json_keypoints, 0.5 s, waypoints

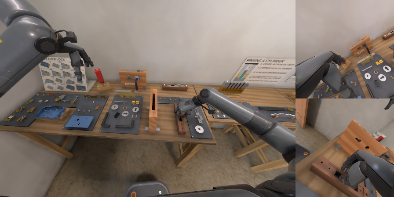R 494 -257 61, 0 3 -100, 14 99 3, 14, tips 17 32 123, 25 62 124, 6 62 124, -13 40 67. L 553 247 389, 0 0 -100, -100 0 0, 96, tips 17 13 122, 29 -106 123, 6 -107 125, -18 -107 121. Base. Camera 131 -6 614, 70 -5 -71, -7 -100 0
{"right": {"points": [493.6, -260.9, 180.7, 491.6, -274.1, 60.2, 496.4, -240.4, 61.2], "thumb": [16.9, 31.6, 123.4], "index": [24.9, 62.3, 124.4], "middle": [5.6, 62.0, 124.5], "ring": [-13.1, 40.2, 66.9]}, "left": {"points": [553.5, 247.4, 508.7, 495.5, 247.3, 388.7, 611.5, 247.3, 388.7], "thumb": [16.9, 12.7, 121.9], "index": [29.1, -106.0, 123.5], "middle": [5.6, -106.9, 124.6], "ring": [-18.0, -107.0, 121.0]}, "base": [0.0, 0.0, 0.000]}

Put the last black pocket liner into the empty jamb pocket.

{"right": {"points": [493.8, -260.9, 196.9, 491.6, -275.0, 76.4, 496.7, -239.5, 77.5], "thumb": [17.0, 30.5, 123.3], "index": [25.1, 63.0, 124.5], "middle": [5.6, 62.7, 124.5], "ring": [-13.5, 40.2, 67.0]}, "left": {"points": [553.5, 247.3, 508.7, 495.5, 247.3, 388.7, 611.5, 247.3, 388.7]}}
